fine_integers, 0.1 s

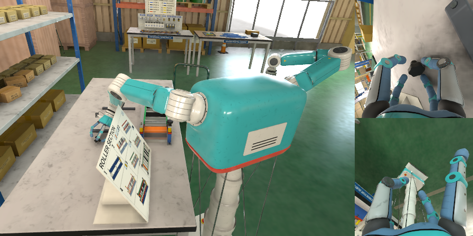R 274 -423 1067, 1 1 -100, -99 12 -1, 32, tips 0 -23 123, 92 0 112, 0 23 123, -94 0 111. L 481 518 875, -34 62 -71, 87 -9 -49, 45, tips 0 29 123, 30 0 124, 0 -30 123, -29 0 123. Base. Camera -580 625 1586, 76 -42 -49, -45 -89 6
27365,-42259,106707,-20791,23417,19,3179,0,-2254,12317,9223,0,11202,0,2265,12302,-9384,0,11068,48064,51796,87535,-18805,-14307,-1417,4517,0,2872,12264,2983,0,12365,0,-2984,12339,-2898,0,12305,0,0,0

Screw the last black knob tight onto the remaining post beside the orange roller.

27359,-42226,106720,-20793,23422,15,3227,0,-2245,12316,9614,0,10810,0,2331,12263,-9693,0,10764,47921,51929,87334,-18804,-14289,-1394,4651,0,3028,12373,2951,0,12357,0,-2952,12331,-3003,0,12367,-1,0,-1
